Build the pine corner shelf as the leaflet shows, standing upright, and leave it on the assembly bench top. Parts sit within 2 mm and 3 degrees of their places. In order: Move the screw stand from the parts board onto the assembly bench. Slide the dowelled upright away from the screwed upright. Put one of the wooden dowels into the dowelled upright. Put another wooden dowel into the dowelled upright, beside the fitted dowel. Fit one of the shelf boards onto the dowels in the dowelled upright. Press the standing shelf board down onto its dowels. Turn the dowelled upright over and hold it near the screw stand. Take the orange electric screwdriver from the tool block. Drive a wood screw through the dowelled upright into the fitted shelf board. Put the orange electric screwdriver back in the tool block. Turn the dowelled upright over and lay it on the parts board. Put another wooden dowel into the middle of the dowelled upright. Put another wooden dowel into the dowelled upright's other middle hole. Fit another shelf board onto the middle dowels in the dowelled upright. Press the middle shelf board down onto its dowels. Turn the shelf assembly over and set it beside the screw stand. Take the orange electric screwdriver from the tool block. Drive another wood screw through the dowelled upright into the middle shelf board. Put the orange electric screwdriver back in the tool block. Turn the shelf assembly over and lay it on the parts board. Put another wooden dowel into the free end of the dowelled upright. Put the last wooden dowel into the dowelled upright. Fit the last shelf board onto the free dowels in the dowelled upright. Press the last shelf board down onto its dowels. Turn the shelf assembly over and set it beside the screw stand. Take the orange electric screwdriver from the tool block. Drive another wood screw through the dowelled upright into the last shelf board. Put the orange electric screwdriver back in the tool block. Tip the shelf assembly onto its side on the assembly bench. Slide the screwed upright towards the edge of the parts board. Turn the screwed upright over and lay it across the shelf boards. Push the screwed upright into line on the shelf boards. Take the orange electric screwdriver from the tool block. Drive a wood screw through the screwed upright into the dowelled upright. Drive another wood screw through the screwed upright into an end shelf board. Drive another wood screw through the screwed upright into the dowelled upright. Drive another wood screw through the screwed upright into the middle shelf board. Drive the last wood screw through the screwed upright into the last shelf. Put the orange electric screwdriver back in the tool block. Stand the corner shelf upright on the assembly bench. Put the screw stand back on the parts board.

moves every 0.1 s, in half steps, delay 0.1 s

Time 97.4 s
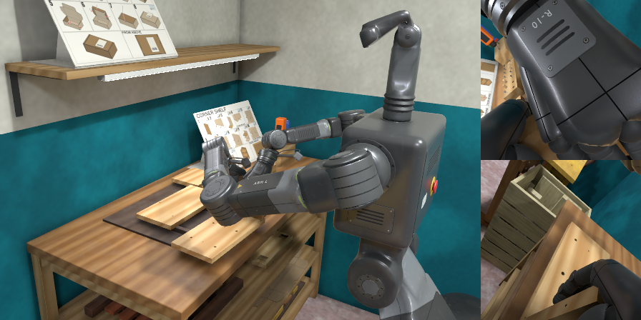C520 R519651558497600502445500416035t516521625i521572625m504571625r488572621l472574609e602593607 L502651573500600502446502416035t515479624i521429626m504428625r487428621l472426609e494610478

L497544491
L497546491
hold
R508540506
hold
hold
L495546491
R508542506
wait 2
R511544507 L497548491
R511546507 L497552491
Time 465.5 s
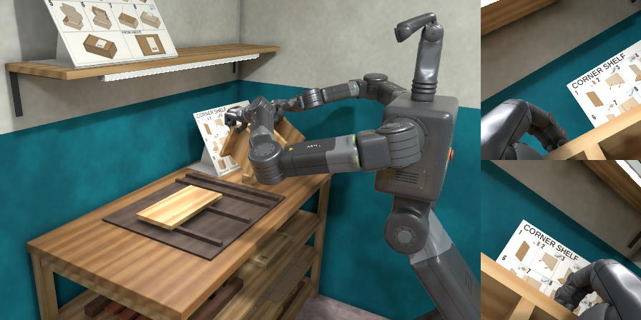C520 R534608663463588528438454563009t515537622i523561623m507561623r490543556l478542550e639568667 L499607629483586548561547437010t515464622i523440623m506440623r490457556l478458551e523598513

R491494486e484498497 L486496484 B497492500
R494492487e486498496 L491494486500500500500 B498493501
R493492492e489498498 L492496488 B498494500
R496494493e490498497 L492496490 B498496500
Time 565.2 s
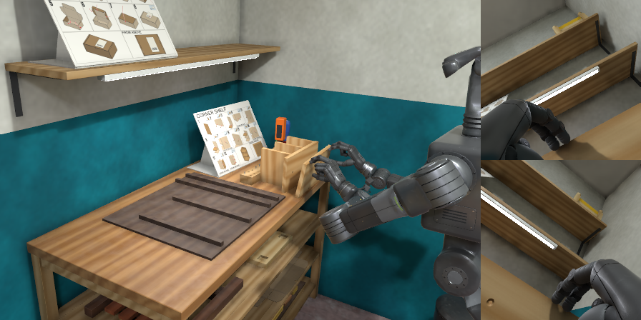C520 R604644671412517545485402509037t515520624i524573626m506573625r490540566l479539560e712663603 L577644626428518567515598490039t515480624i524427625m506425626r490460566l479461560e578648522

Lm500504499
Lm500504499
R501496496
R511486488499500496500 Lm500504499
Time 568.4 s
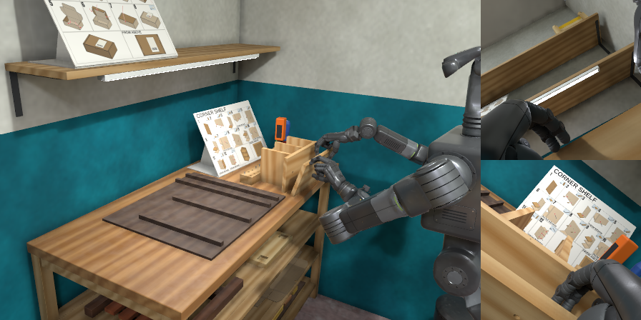C520 R593644667466594511419465548029t515524625i524567626m506569625r490540566l479539560e700635633 L577644626428518567516598490038t515480624i524427625m506428625r490460566l479461560e578648522

Ri500494500m500495500
Ri500494500m500494500
Ri500494500m500494500 Lm500499500
Ri500494500m500495500 Lm500499501
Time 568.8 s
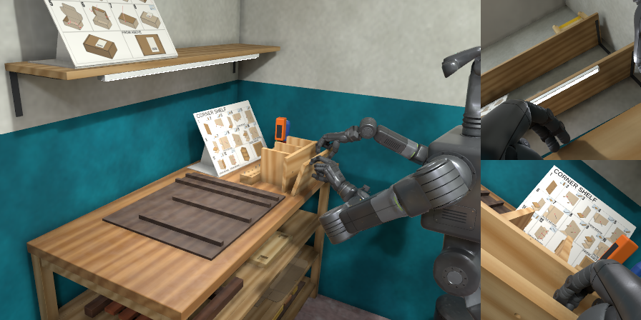C520 R593644667466594511419465548021t515525625i524560626m506562626r490540566l479539560e700635633 L577644626428518567516598490038t515480624i524427625m506428624r490460566l479461560e578648522

Ri500494500m500494500 Lm500499501
Ri500493500m500494500
Rt500500499m500494499
Rt500505499i500497499m500499499
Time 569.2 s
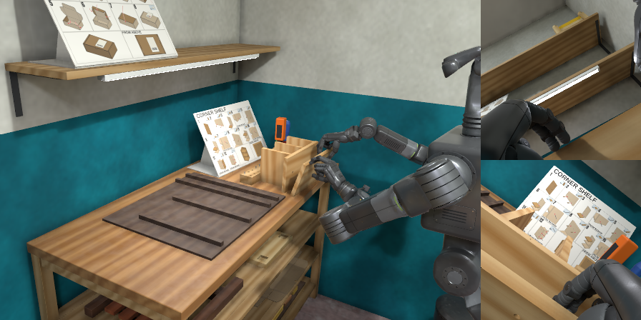C520 R593644667466594511419465548015t515524625i524554627m506555626r490540566l479539560e700635633 L577644626428518567516598490038t515480624i524427625m506427625r490460566l479461560e578648522

Rt503529491i497488494m499491494r500500498l500500498
Rt506548477i494479488m498482488r500500497l500500497
Rt509557465i492472482m498477484l501500497
Rt508554466i491471482r500500497l501501497
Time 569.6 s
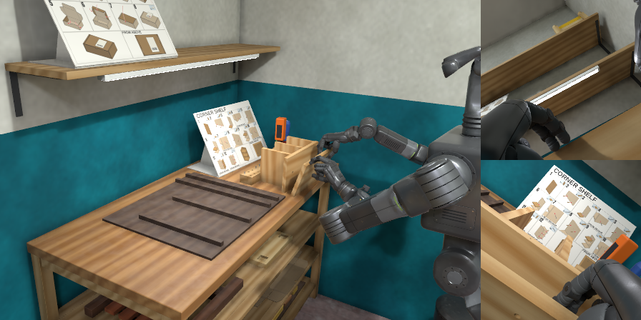C520 R593644668467594511419465548009t515528624i524553626m506552624r490540564l479539558e700635633 L577644626428518567516598490038t515480624i524427625m506427625r490460566l479461560e578648522

Ri491470482m498476484r500500497
Rl500500498
Rr500500497l500500498
hold
Rr500501497l500501498
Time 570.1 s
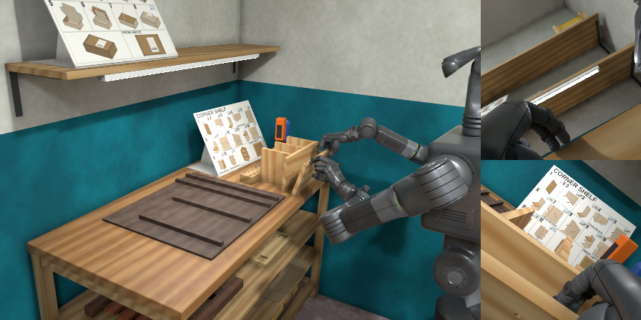C520 R593644668467594511419465548009t515529624i524553626m506553624r490540560l479540554e700635633 L577644626428518567516598490038t515480624i524427625m506427625r490460566l479461560e578648522

hold
hold
Rm498475483r499501498l500501498
Lm500499500
hold
Ri491469482r500502499
hold
Lm500501500
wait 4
R501494496
hold
hold
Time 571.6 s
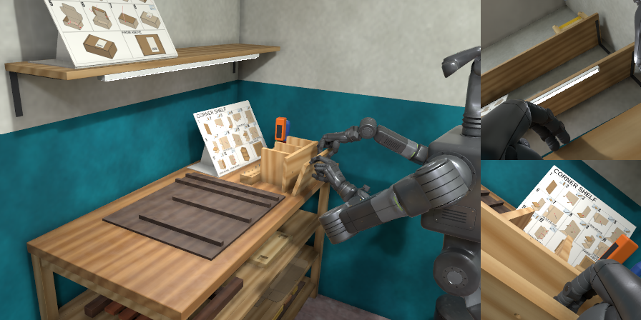C520 R593644667467594511419465548009t515529624i524553626m506553624r490543556l478542551e700635633 L577644626428518567516598490039t515480624i524427625m506426625r490460566l479461560e578648522

L501496496
L509486489499500498500e496496501
L518476483496498493500e493496498
L511466483490498482500e490494497
L496464489485500474500
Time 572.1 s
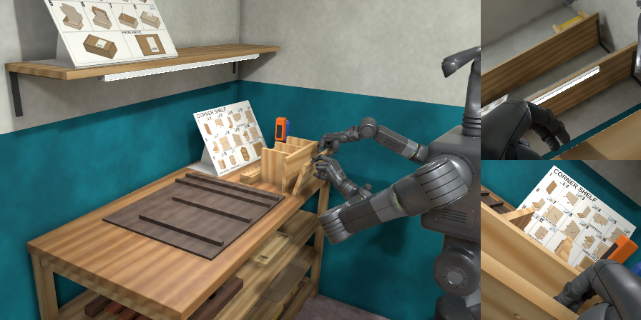C520 R593644667466594511419465548009t515529624i524553626m506553624r490543556l478542551e700635633 L579642625429521567518598489038t515480624i524427625m506427625r490460566l479461560e577647522

L488460489483500468500
L486462490483500468500
L487462492481500469500
L485464494481500469500
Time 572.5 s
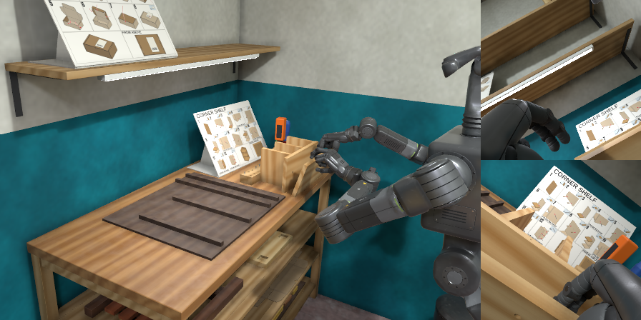C520 R593644667466594511419465548009t515529624i524553626m506553624r490543556l478542551e700635633 L578635623435543563538590477038t515480624i524427625m506427625r490460566l479461560e575646520

L486472496483500468500e497482516
L485482499483498468500e498482518
L484488503481500469500e501482521
L485494505481500469500e494474521
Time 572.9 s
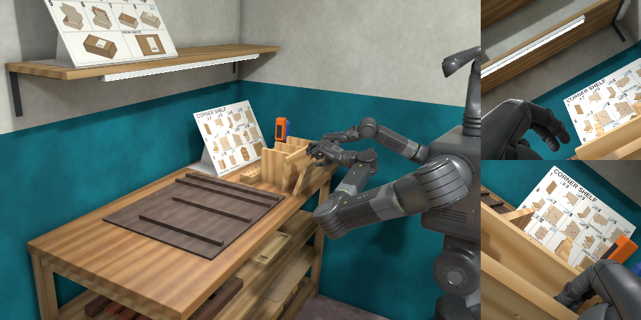C520 R593644667466594511419465548009t515529624i524553626m506553624r490543556l478542551e700635633 L575631622448565555558574466038t515480624i524427625m506427625r490460566l479461560e574643523

L483494506481500469500e486460522
L483496506481500469500e482454521
L484502508483500468500e483456518
Rt509553467i491469480m498475482 L484514508483500470500e483460512
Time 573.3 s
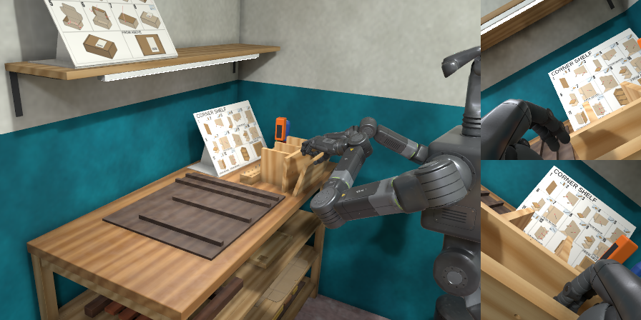C520 R593644667466594511419465548009t515529624i524553626m506553624r490543556l478542551e700635633 L572631624465582545572554457038t515480624i524427625m506427625r490460566l479461560e571636527

L483532506485500475500e486474503
L486548503490500484500e494498496
L490550501e502514493
L494542500499500498500e504518492
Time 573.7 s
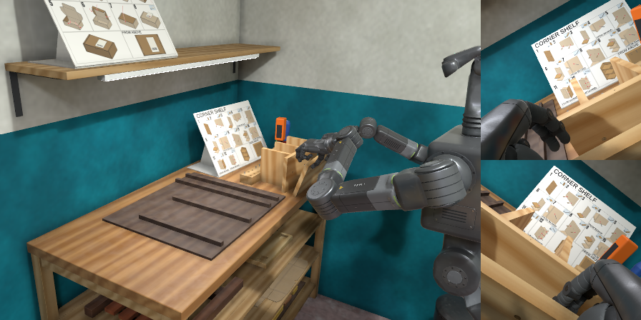C520 R593644667466594511419465548009t514529624i524552626m506552624r490543556l478542551e700635633 L569638625481591535580536452038t515480624i524427625m506427625r490460566l479461560e569631528

L496522499
L499506498
hold
hold
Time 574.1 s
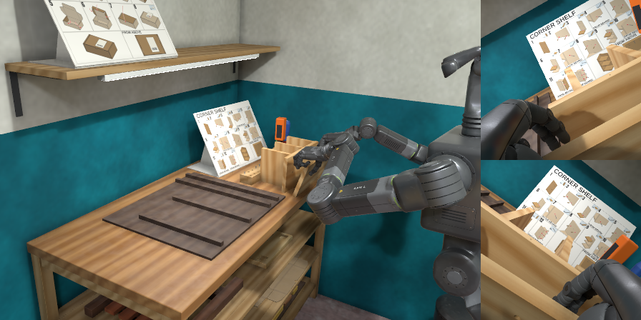C520 R593644667466594511419465548009t514528624i524552626m506552624r490543556l478542551e700635633 L568644626481592535581535452038t515480624i524427625m506427625r490460566l479461560e569634526

hold
hold
hold
L501496497
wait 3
Lt500495500i500504500m500505500
L501498496
L502498495i500504500m500505500
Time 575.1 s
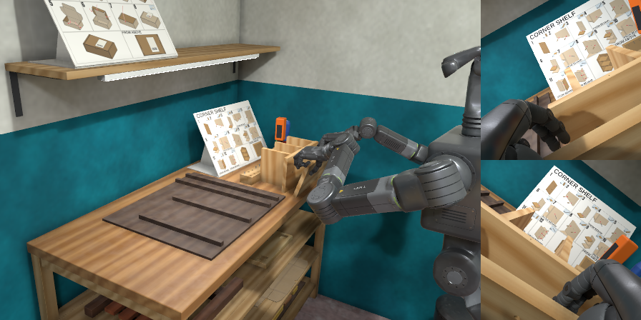C520 R593644667467594511419465548009t514528624i524552626m506553624r490543556l478542551e700635633 L568644626481592535581535452037t515479624i524428625m506428625r490460566l479461560e569633527

Lt500496500i500504500m500505500
Lt500496500i500504500m500505500
Li500504500m500505500
Lt500496500i500504500m500505500
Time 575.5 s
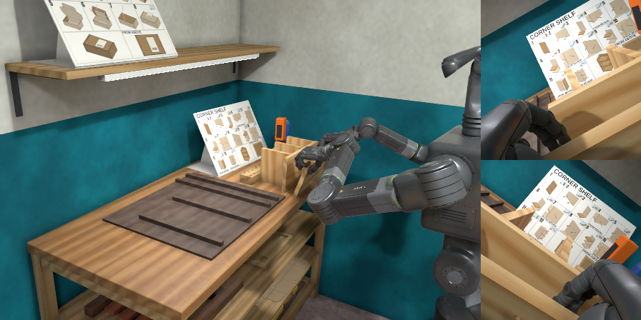C520 R593644667467594511419465548009t514528624i524552626m506552624r490543556l478542551e700635633 L569644626481592535581535452025t515474624i524433625m506435626r490460566l479461560e569634526

Lt500501500i500504500m500505500
Li500504500m500505500
Li500504500m500506500
Li500504500m500506500
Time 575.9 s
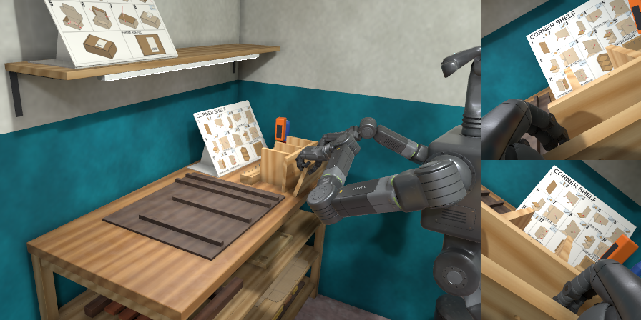C520 R593644667467594511419465548009t514528624i524552626m506552624r490543556l478542551e700635633 L569644626481592535581535452019t515473624i524438625m506441626r490460566l479461560e569634526

Li500504500m500506500
Li500504500m500505499
Li500504500m500500499
Li500505500
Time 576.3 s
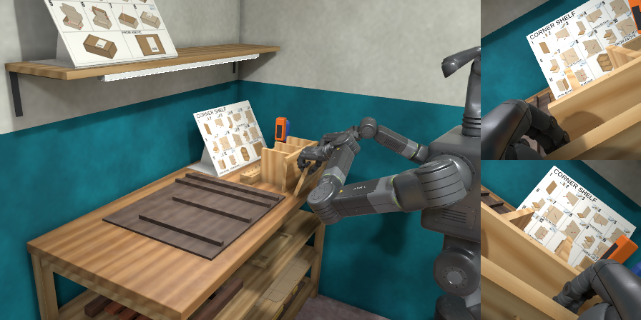C520 R593644667466594511419465548009t514528624i524552626m506553624r490543556l478542551e700635633 L569644626481592535581535452016t515475624i524443625m506446626r490460566l479461560e569634526

Li500505500
Lt500496500i500502500m500501500
Lt502475493i497509496m499510495r500500498l500500499
Lt505456480i495518490m498520489r500500497l500500497
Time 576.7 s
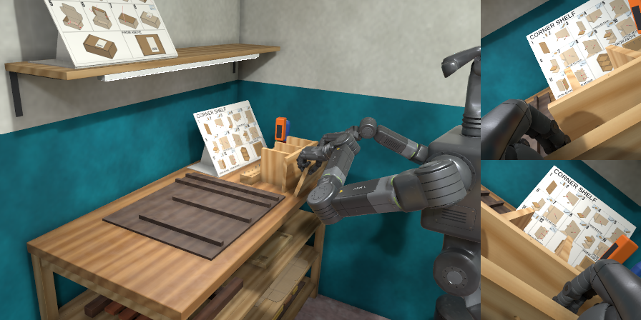C520 R593644667466594511419465548009t514528624i524552626m506553624r490543556l478542551e700635633 L569644626481592535581535452014t515475625i524446626m506446625r490460566l479461560e569634526

Lt509446466i493527484m498526482
Rt510553467i491469480m498474481 Lt509448467i494527484r500500497l501500497
Lt509448466i494528483m497528481r500500497l501499497
Lt508448467
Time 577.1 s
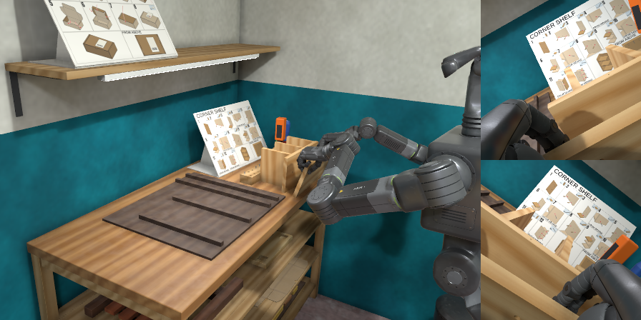C520 R593644667467594511419465548009t514528624i524552626m506552624r490543556l478542551e700635633 L569644626481592535581535452009t515470624i523446625m506446625r490460563l479461557e569634526

L503496497r500500497l500500498
Lr500500497l500500498
L502498495
L502498495
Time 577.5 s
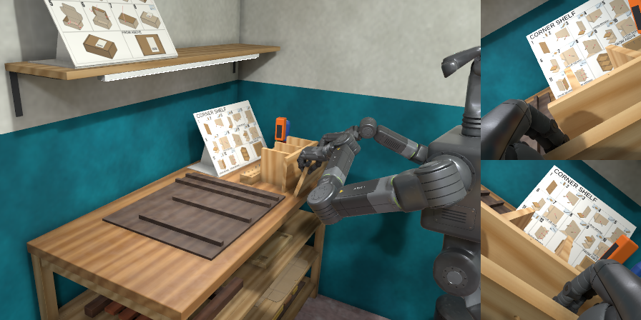C520 R593644667467594511419465548009t514528624i524552626m506552624r490543556l478542551e700635633 L569644626481592535581535452009t515470624i523446625m506447625r491460559l479460554e569634527

Lr499499498l500499498
hold
L503498497
Lr500498499l500499499
hold
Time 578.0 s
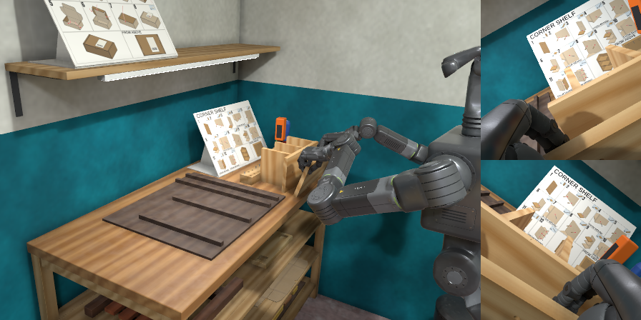C520 R593644667467594511419465548009t514528624i524552626m506552624r490543556l478542551e700635633 L569644625481592535581535452009t515470624i523446625m506447625r490459557l479459551e569634526

L501498496
hold
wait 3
R499490498 L501494497
R501480497e497488497 L501482497e523506500
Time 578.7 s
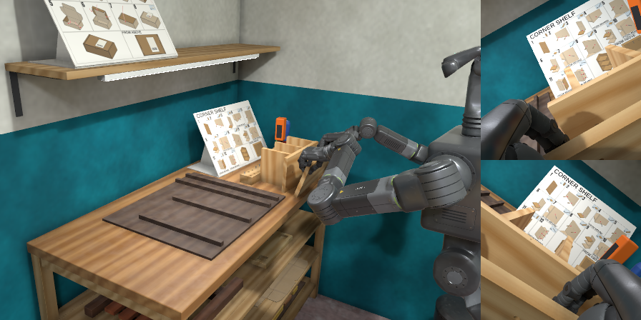C520 R593644667467594511419465548009t514528624i524552626m506552624r490543556l478542551e700635633 L570644625481592535581535452009t515471624i523446625m506447625r490458556l478458551e569634526

R501464497e496474493 L501466497e540504501
R502450495e495462491 L502450495e544490500
R502442495e493458492 L502444495e543480502
R501440497e494454494 L501442496e539474503
